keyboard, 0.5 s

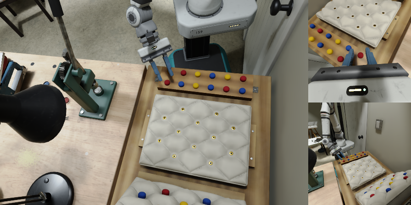R -74 690 442, 30 68 -67, -92 0 -40, 34. Camera 738, -15 89 43, 99 16 0

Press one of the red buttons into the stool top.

> d1 f26 s3
